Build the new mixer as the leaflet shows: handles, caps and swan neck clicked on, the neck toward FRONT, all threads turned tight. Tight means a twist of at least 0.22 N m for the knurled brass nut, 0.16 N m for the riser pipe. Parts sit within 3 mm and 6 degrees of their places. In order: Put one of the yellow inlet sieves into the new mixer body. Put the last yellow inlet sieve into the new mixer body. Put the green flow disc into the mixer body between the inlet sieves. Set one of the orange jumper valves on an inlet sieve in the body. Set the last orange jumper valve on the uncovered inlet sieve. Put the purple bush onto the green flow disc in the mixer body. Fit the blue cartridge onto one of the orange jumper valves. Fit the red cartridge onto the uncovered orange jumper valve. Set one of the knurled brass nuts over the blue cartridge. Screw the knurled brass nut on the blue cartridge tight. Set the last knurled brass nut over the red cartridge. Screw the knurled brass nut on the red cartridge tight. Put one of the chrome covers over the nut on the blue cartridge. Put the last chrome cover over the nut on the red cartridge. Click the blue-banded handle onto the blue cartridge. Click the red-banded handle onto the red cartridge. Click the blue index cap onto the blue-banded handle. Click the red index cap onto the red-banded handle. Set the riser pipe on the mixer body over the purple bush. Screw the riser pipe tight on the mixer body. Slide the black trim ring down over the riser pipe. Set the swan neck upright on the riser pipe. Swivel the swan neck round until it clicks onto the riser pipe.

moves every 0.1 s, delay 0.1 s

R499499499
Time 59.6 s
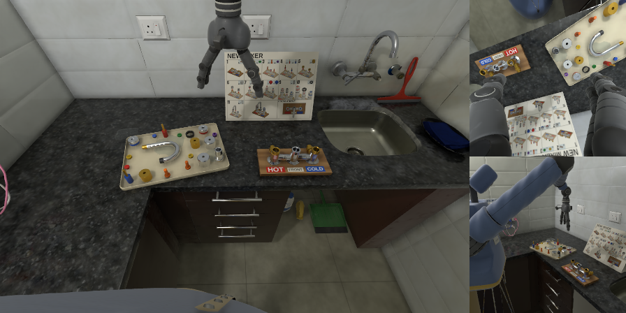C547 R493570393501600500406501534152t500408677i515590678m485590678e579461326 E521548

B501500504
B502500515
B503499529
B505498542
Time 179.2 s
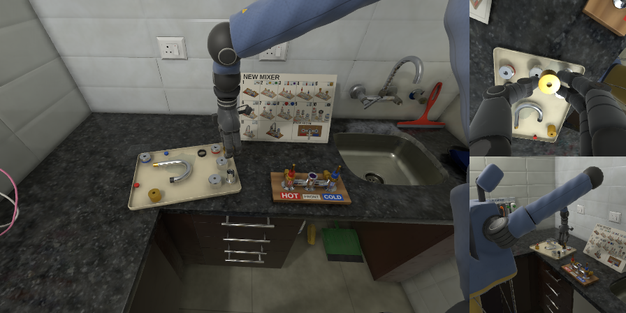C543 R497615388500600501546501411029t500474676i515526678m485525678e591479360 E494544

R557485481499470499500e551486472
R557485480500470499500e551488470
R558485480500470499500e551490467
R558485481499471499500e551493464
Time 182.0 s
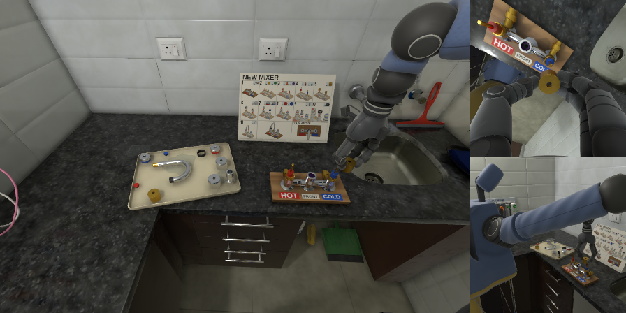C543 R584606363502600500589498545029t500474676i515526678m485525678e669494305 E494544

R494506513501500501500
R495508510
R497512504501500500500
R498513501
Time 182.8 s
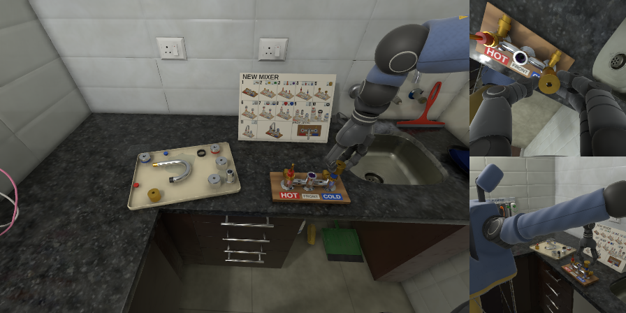C543 R582615368501600501589499545029t500474676i515526678m485525678e668500310 E494544

R499504498
hold
hold
hold
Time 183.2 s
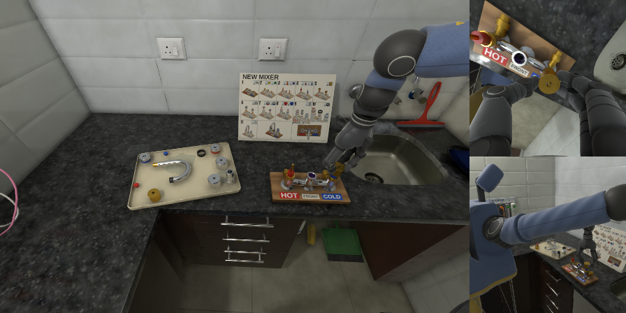C543 R583617368501600502589498545029t500474676i515526678m485525678e669501311 E494544

R499502499t500516495i500485495
R499505499t500515496i500486496m500487496
R499508499t500514496m500488496
R499510499i500487496
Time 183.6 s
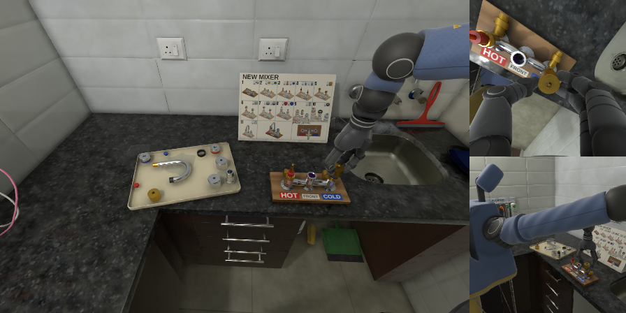C543 R583619368501600502589498545029t500474677i515525678m485525678e669502311 E494544

R499510498t500514495i500488496m500489496
R499507499500502500500m500490497
R499503499500514500500t500513496e500502501
R499500499500528500500
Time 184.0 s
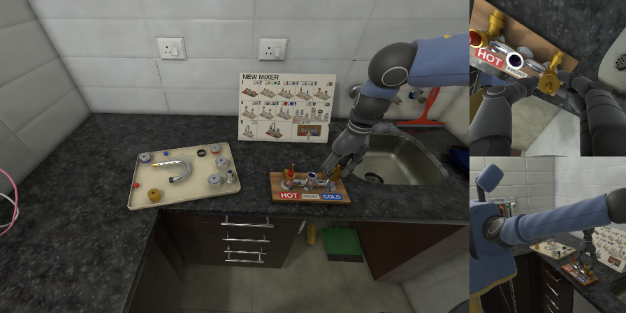C543 R582623368501600502593499537029t500474676i515525678m485525677e668504313 E494544

R499500500500540500500
R499500500500546500500e500504502
R499500500500549500500
R499500500500549500500e499502502
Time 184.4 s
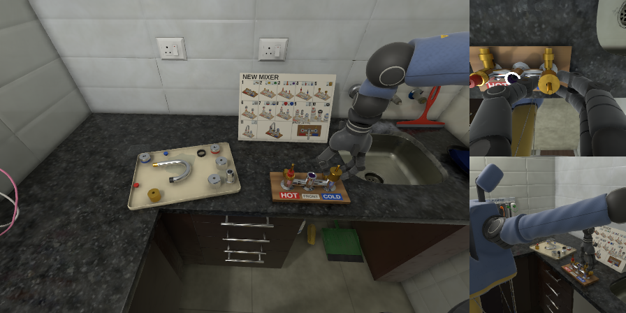C543 R583623368502600501596499474029t500474676i515525678m485525677e668504314 E494544

R499500500500549500500
R499500500500548500500i500489497e501504501
R500500500500548500500
R500500500500549500500t500512496e501505500
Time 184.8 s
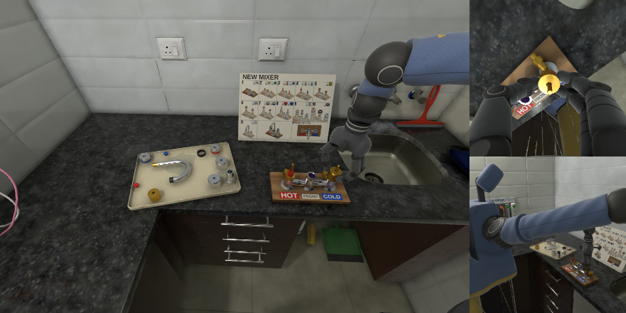C543 R583623369502600499555499416029t500474676i515526678m485525677e668505315 E494544

R500500500500549500500
R500500500500549499500e502505500
R501500500500549499500
R501500500500548500500e504506497
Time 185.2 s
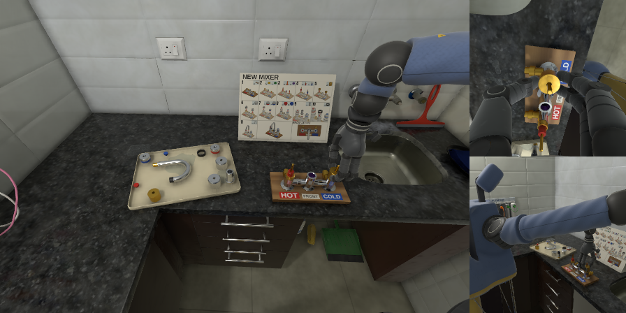C543 R583623369501600498494499400029t500474676i515526678m485525677e668506315 E494544

R501500499500548500500
R501500499500549500500e505507496
R501500499500549500500
R501500498500549500500e504506495
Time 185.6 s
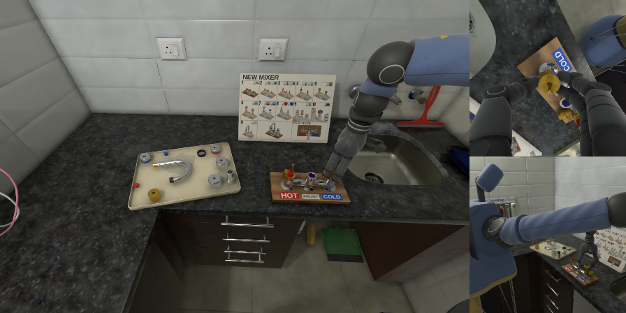C543 R584623369500600498423498436029t500474676i515526678m485526677e670508314 E494544

R501500498500549500500
R500500498500548500500
R500500498500549500500e504507496
R500500498500549500500
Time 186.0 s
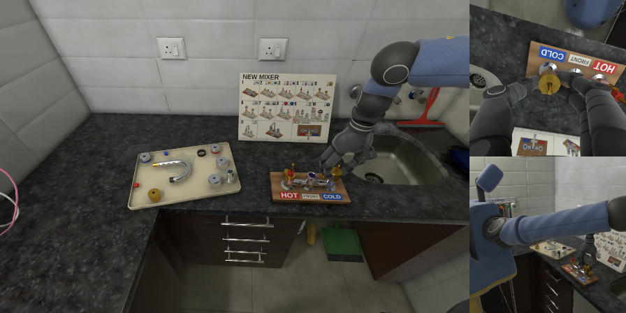C543 R584623368499600498400498494029t500474676i515526678m485526677e671510312 E494544

R500500498500549500500e504507496
R500500498500548500500
R499500498500547500500e503505497
R499500498500547500500
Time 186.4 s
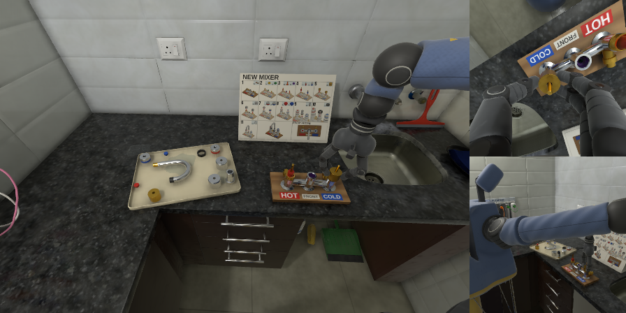C543 R584623368498600500427498568029t500474676i515526678m485526677e673512311 E494544

R499500498500547500500e502504498
R499500498500547500500
R499500498500544500500e500502499
R499500498500540500500
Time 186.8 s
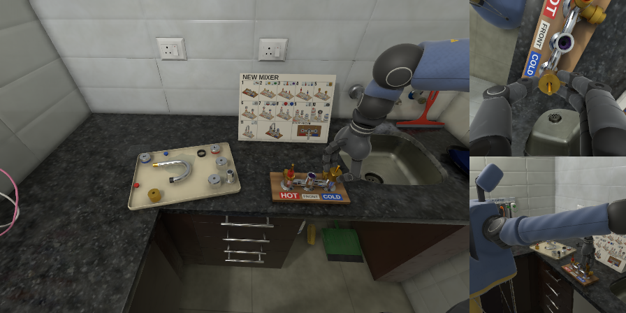C543 R583623367498600501486499599029t500474676i515526678m485526677e673512311 E494544

R499500498500530500500
R500500499500515500500
hold
hold
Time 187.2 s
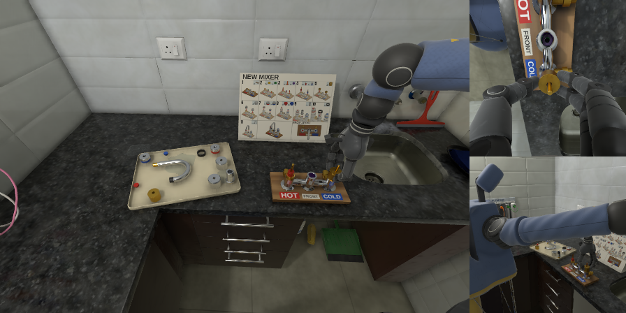C543 R583623367499600502513499599029t500474676i515526678m485525677e673512311 E494544

R500500499500499500500t500509497i500490497m500492498
R500500498500498500500t500504499i500496499m500497499
R500500498500497500500t500499500i500501500m500501500
R500500499500493499500t500498500i500502500m500502500
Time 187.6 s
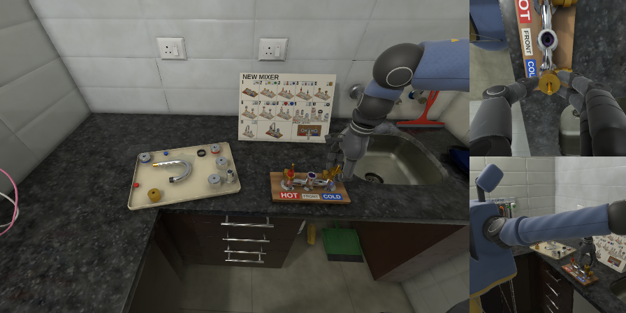C543 R583623367498600502512499599030t500474676i515527678m485526678e673513311 E494544

R500499499500482499500t500497500i500503500m500503500
R500499499500470500500t500496500i500504500m500504500e500499498
R500498499500460500500m500504500
R500497500500454499500m500502500
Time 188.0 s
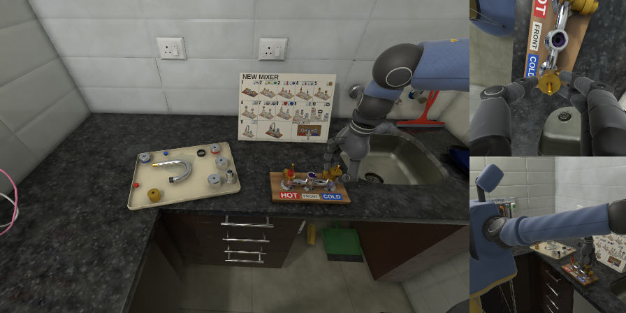C543 R584623367498600501470499596039t500469676i515531678m485530678e672512311 E494544

R499498500500453499500t500498500e498498502
R499498500500452499500
R499498500500452499500m500501500
R499498500500452499500e499498501
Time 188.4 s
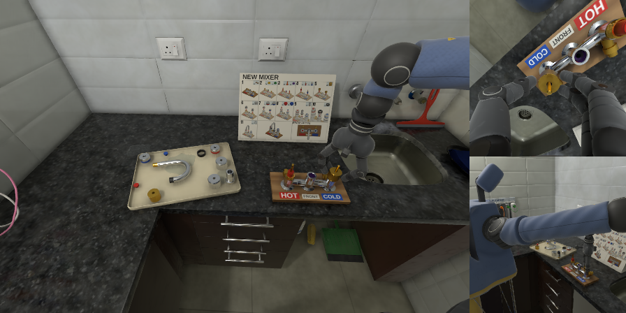C543 R584623368499600500415500553042t500467676i515532678m485531678e672511312 E494544

R499498500501452499500
R499498500501452499500e500498499
R499499499500452500500
R498498500500453500500e501501499
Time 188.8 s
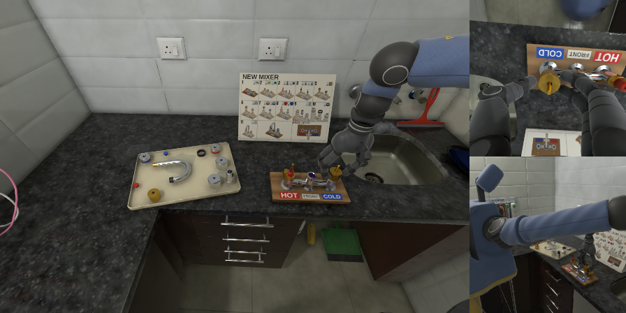C543 R584623368500600500400500492042t500467676i515532678m485532678e671509312 E494544

R499499500500453500500
R499499500500452500500e500498499
R498499499500452500500
R498498499501452500500
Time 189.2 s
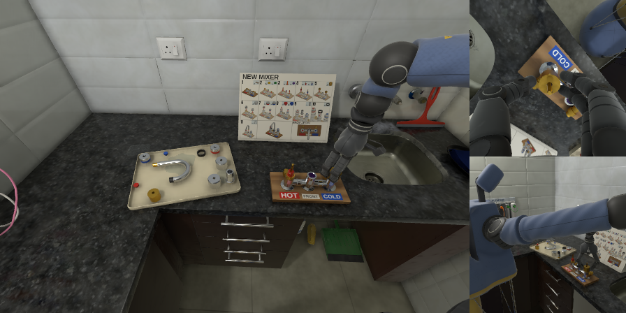C543 R584623369500600499430499429042t500467676i515532678m485532678e670508313 E494544

R498498499501453500500e500499499
R498498500500453500500
R498498500500452499500
R498499499501452499500e500500499
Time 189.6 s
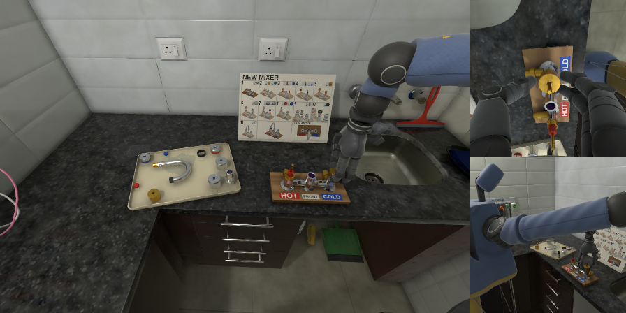C543 R583623369500600499494499400042t500467676i515532678m485532678e670507313 E494544

R498498498501453500500
R498498498500452500500e501499498
R498499498500452500500
R498499499500452500500e501499499
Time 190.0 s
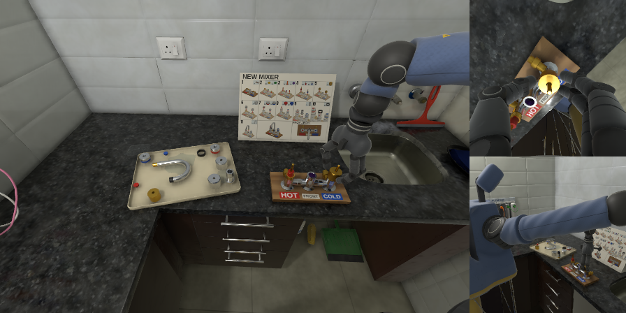C543 R583623369500600500562500421042t500467676i515532678m485532678e669506313 E494544

R499499498500453500500
R499498498500453500500e501499498
R499499498500452500500
R499498498500452500500e501500498
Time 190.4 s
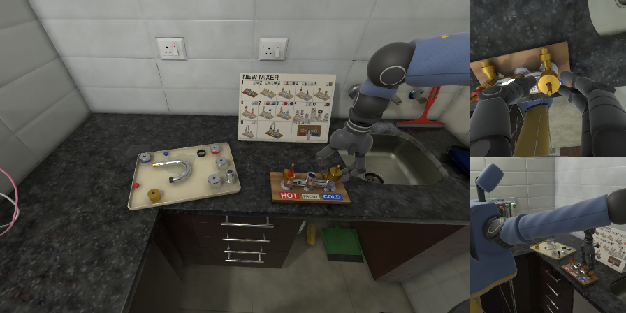C543 R582623368500600500600500490042t500467676i515532678m485532678e668505313 E494544

R499498498500453500500
R499498498501455500500t500504500i500494499m500496500e501500497
R499499498501459500500
R499498498500469500500t500504500i500495500m500496500
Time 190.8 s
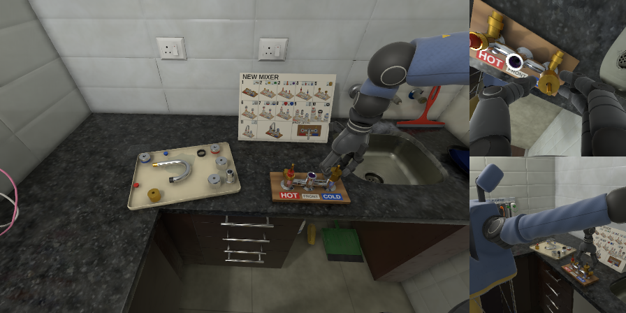C543 R582623368500600500588500548038t500469676i515530678m485530678e668504313 E494544

R500499498500482500500t500504500i500496500m500496500
R499499499500499500500t500504500i500501500m500496500
R499498499500518500500t500499500m500496500e499500500
R499498500500533500500t500502500i500498500m500499500
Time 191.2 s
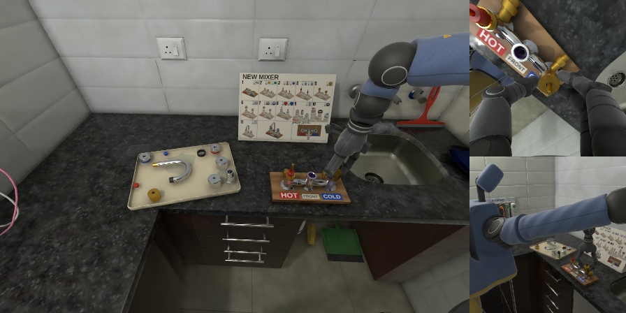C543 R582623368500600500582500557033t500472677i515527678m485527678e668503313 E494544

R499499500500542500500t500507498i500493499m500495499
R499499500500546500500t500512496i500490497m500492497e502505500
R499499500500547500500t500513496i500490497m500490497
R499499500500547500500t500513496m500490497e501504500
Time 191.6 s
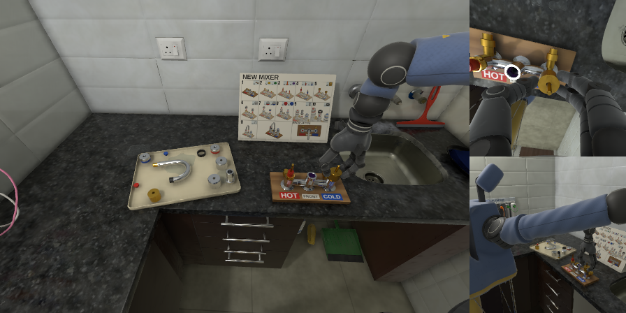C543 R583623368500600500600500495030t500473676i515525678m485526678e669505313 E494544

R499499500500547500500
R499499500500548500500e502504499
R499499500500548500500
R499499500500547500500e502505499
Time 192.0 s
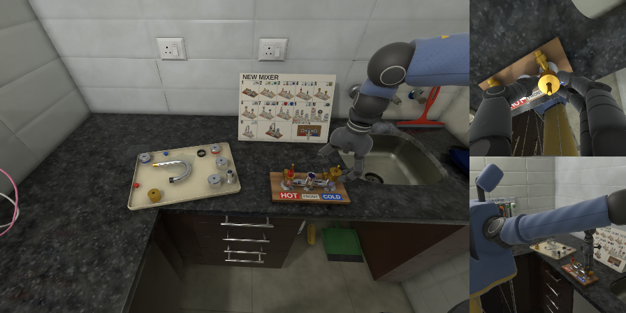C543 R583623369500600500572500431030t500473676i515525678m485526678e669506313 E494544

R499499500500547500500
R500499499500547500500e502505498
R500499499500547500500
R499499499500548500500e503505498
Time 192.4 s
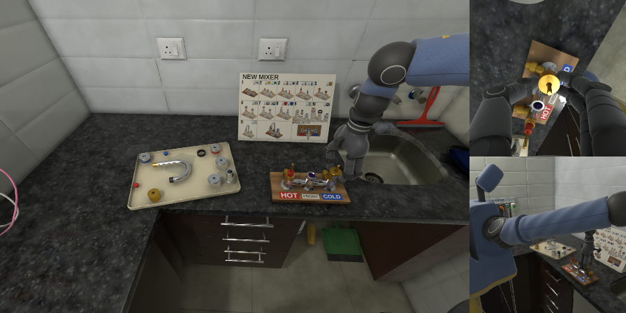C543 R583623369500600500519500402030t500473676i515525678m485527678e669506313 E494544

R500499499500548500500
R500499499500547500500e501504499
R499499499500547500500
R499499499500547500500
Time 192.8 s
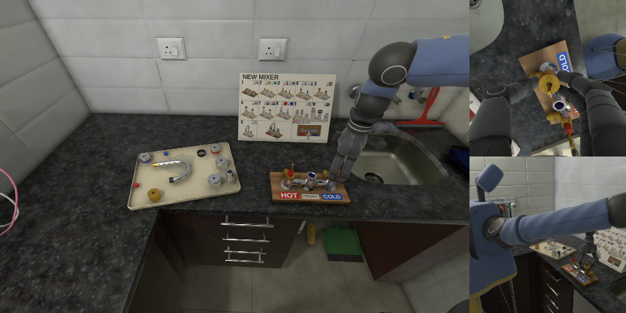C543 R583623369500600500450500413030t500473676i515525678m485526678e670508313 E494544

R499499499500548500500e503505498
R499499499500548500500
R499499499500547500500e502504498
R499499499500547500500
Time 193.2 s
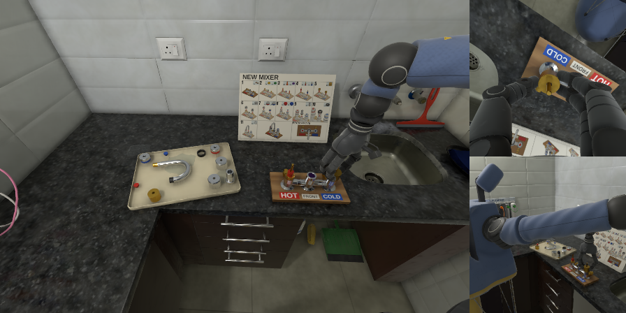C543 R584623368500600500403500476030t500473676i515525678m485526678e670509313 E494544

R499499499500548500500e502504498
R499500499500547500500
R498499499500547500500e502504499
R498499499500548500500
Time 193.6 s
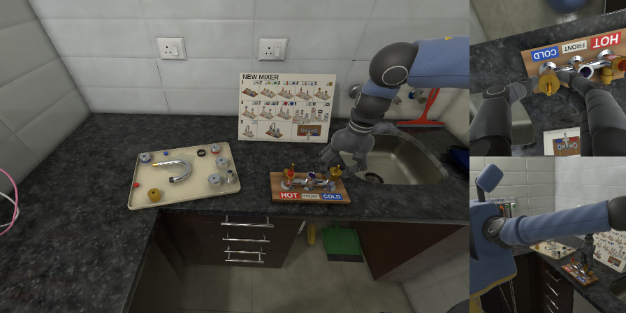C543 R584623368500600500411500545030t500473676i515525678m485526678e671510313 E494544

R498500499500547500500e503504498
R499499499500547500500
R498499499500547500500e503505498
R498500499500547500500
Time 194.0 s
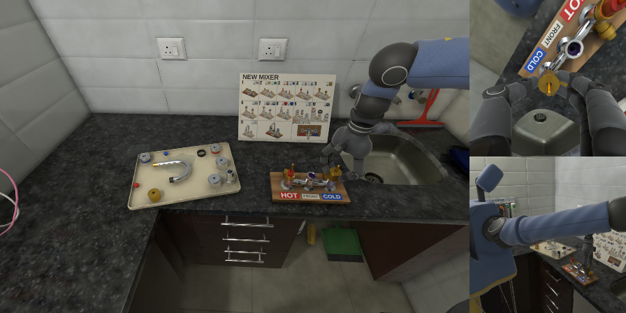C543 R583623368500600500453500589030t500473676i515525677m485526678e671511313 E494544

R498500499500543500500e501502499
R499500499500537500500
R499500499500523500500
R499500499500509500500
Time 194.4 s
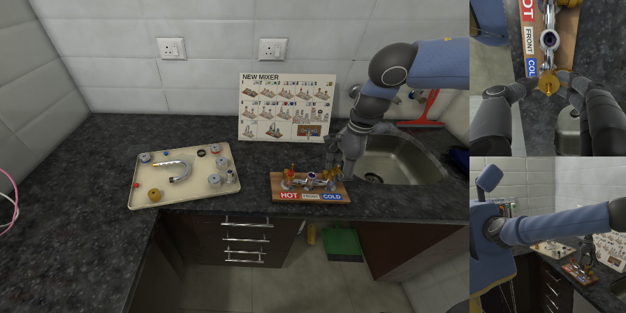C543 R583623368500600500513500599030t500473676i515525677m485526678e671511313 E494544

hold
hold
R499499499500498500500t500508498i500495499m500494499
R499499499500497500500t500501500i500499500m500499500
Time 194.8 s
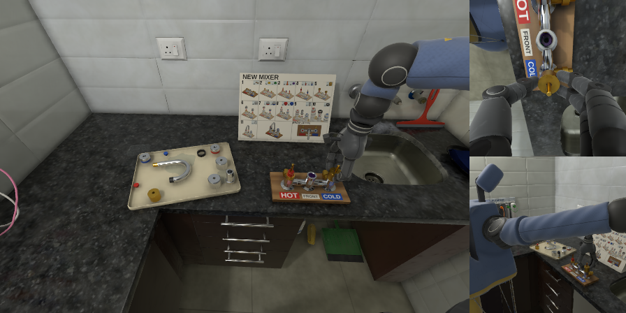C543 R583623368500600500514500599030t500473676i515525678m485526678e671511313 E494544

R499499499500496499500t500499500i500501500m500501500
R499499499500493499500t500498500i500502500m500503500
R499499499500482500500t500497500i500504500m500504500
R500499499500470500500t500497500m500504500e504502496
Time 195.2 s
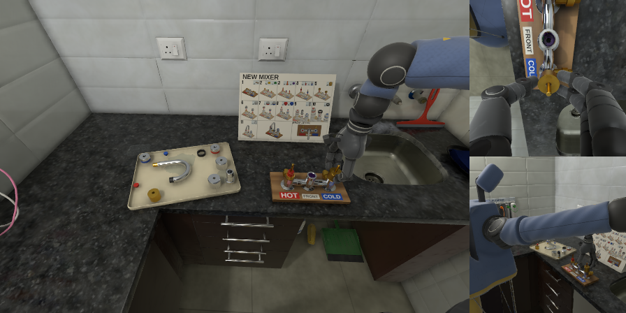C543 R583623368500600499500501600035t500470677i515527678m485529678e671511313 E494544

R500499498501460500500m500502500
R500498498501454500500t500498500i500502500m500501500e502500496
R500498499500453500500
R500498500500453500500m500501500e501500498
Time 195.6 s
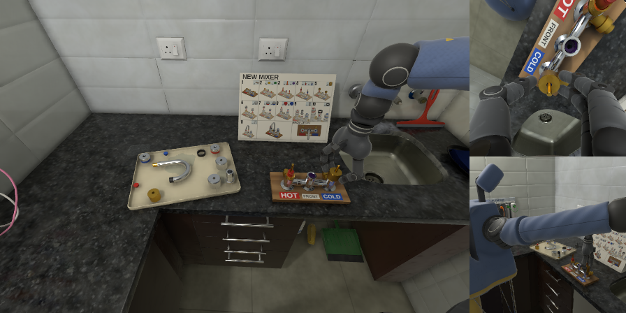C543 R583624367500600500447500585040t500468677i515530678m485531678e671511312 E494544

R500499500500452500500i500501500
R500498500500452499500e500500500
R499498500500452499500
R499498500500452500500e501499498
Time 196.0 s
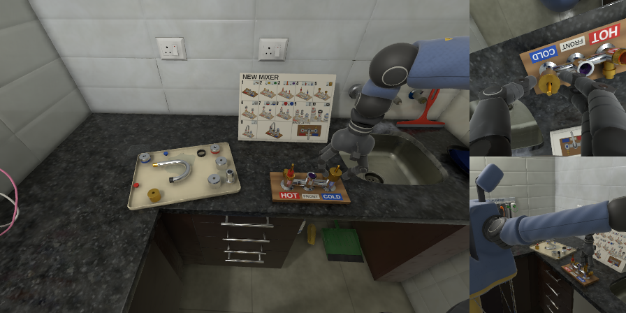C543 R584624368500600500404500529041t500467677i515531678m485532678e671510313 E494544

R499499500500452500500
R499498500501452500500e500498498
R499499500500453500500
R498499499500452500500
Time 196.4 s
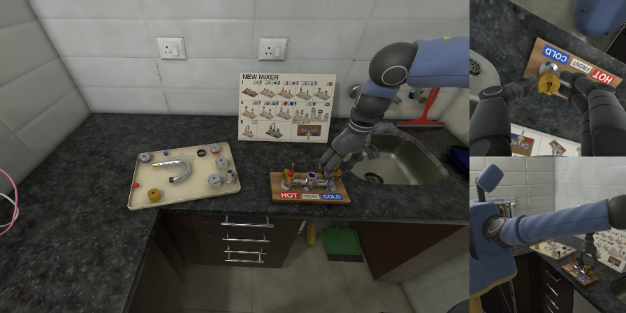C543 R584623368500600500409500458042t500467677i515531678m485532678e670509313 E494544

R498499500500452500500e502502499
R499498500501452500500e500498498
R498498499501452500500
R498498499500452500500e500500500
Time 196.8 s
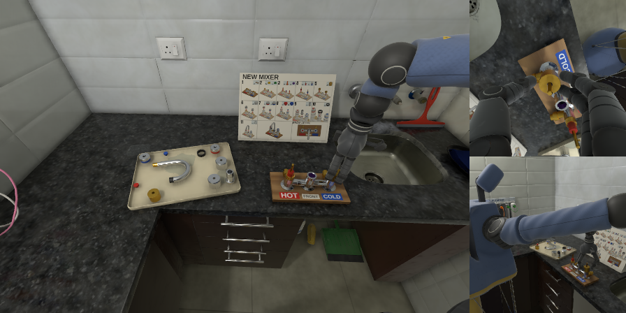C543 R583623369500600500468500405042t500467677i515531678m485532678e670508313 E494544

R498499499500453499500
R498499499501453500500e499499499
R498499498500452500500
R498498498500452500500
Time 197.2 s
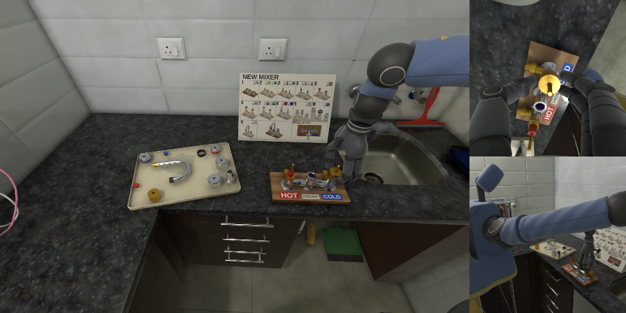C543 R583624369500600500529500404042t500467677i515531678m485532678e669506313 E494544

R498498499500452500500e501500499
R499498499500453500500
R498498498501452500500e500499498
R498499497501452500500
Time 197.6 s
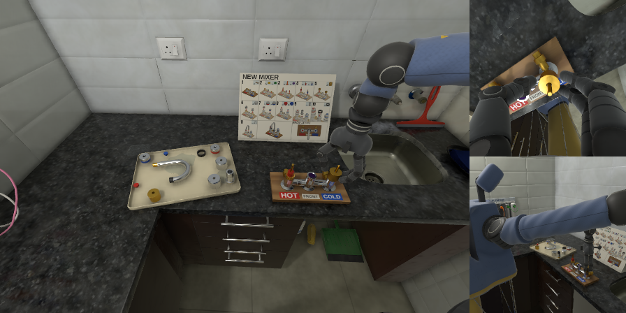C543 R583623368500600500590500455042t500467677i515531678m485532678e669505313 E494544

R499499498500452500500e501500498
R499499498500452500500
R499498498500452500500e501500498
R500498498500455500500t500506500i500495500m500495500
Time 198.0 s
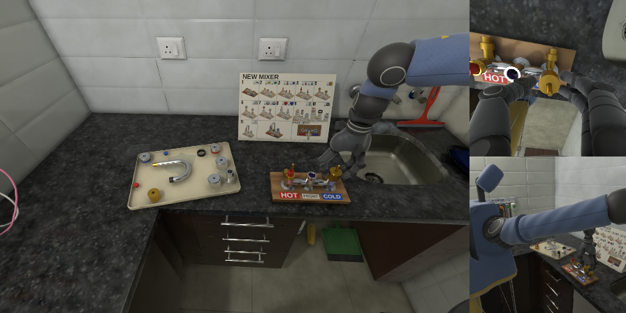C543 R582623368500600500597500526042t500467677i515531678m485532678e668504313 E494544

R500498499500459500500e501500498
R499499498500469500500m500495500
R499498498501482500500i500495500m500495500
R499499499500499500500t500500499i500499500m500499500
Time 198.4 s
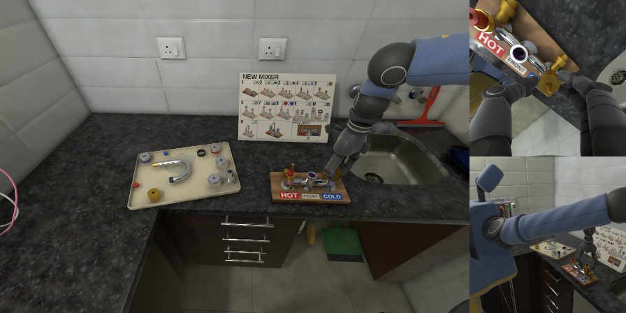C543 R583623368500600500576500565033t500472677i515527678m485527678e668503313 E494544

R499499499500518500500t500505498i500497499m500497499
R499499500500532500500t500511497i500494498m500494498e501502500
R499498500500541500500t500514496i500491497m500490497
R499498500500546500500e500503500
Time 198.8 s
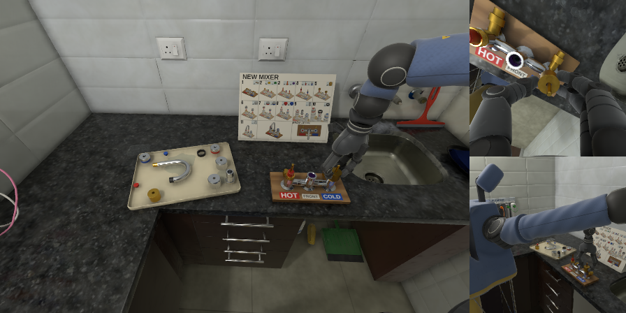C543 R583624368500600500592500538030t500473676i515525678m485526678e669504313 E494544

R499498500500548500500t500513496m500490497
R499498500500547500500i500491498
R499499500500547500500e502504499
R499499500500548500500
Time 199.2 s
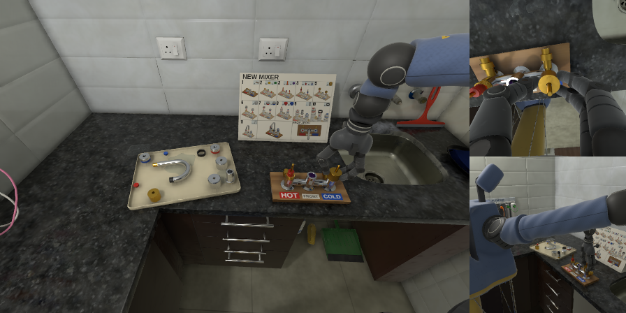C543 R582624368500600500592500461029t500474676i515525678m485526678e669505313 E494544

R500498500500548499500
R500499499500547500500e502504499
R500499499500547500500
R500499499500547500500
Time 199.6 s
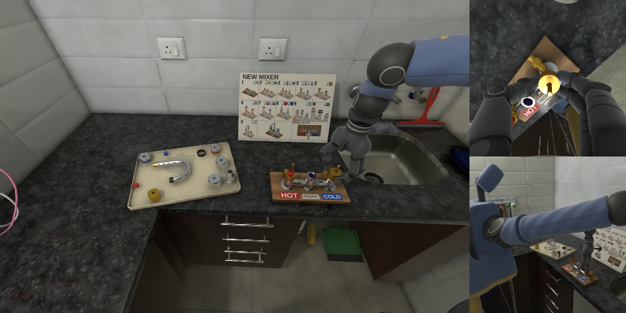C543 R583624369500600500544500410029t500474676i515525678m485526678e669506313 E494544

R500499499500547500500e502504498
R500499499500547500500
R499499499500547500500
R500499499500548500500e503506498
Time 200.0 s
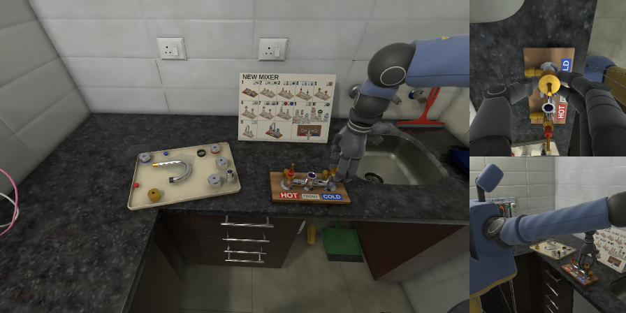C543 R583624369500600500483500401029t500474676i515525678m485526678e670507313 E494544

R500499499500548500500
R499499498500547500500e502504498
R499499498500547500500
R499499499500547500500e503505498
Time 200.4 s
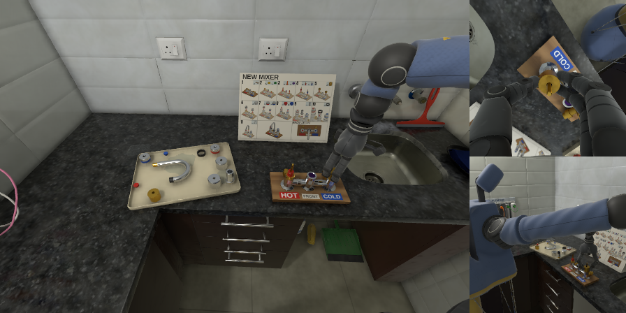C543 R584624368500600500418500443029t500474676i515526678m485526678e670509313 E494544

R499499499500548500500
R499499498500548500500e503505498
R499499498500547500500
R498499499500547500500e503505498
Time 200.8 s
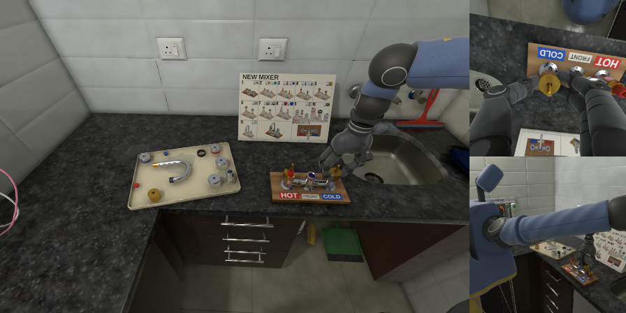C543 R584624368500600500400500502029t500474676i515526678m485526678e671510313 E494544

R498499499500548500500
R498499499500547500500e502503498
R498499499500547500500
R498499499500547500500e501503499
